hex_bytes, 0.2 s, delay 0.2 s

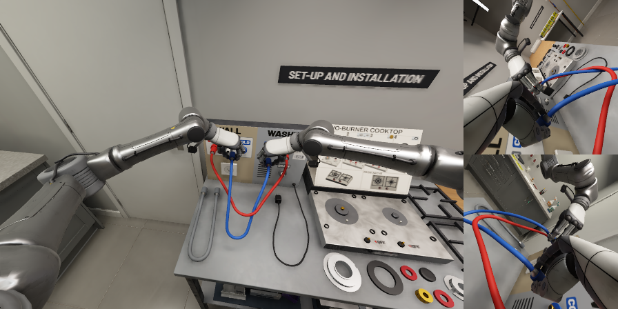R 149 468 529, -7 93 36, -99 -12 10, 19, tips 15 30 134, 25 66 135, 8 65 135, -11 46 60. L 4 446 543, 15 93 32, -99 12 11, 19, tips 15 -30 135, 23 -65 136, 5 -65 135, -11 -47 60. Base. Camera 1588, 0 62 78, 100 0 0

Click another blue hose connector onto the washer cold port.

7627EC8A87FE80A812F517E779184C80E83D82580283382580080C80179379092480A804808F758017FD80C800800800800800800800800800800800800
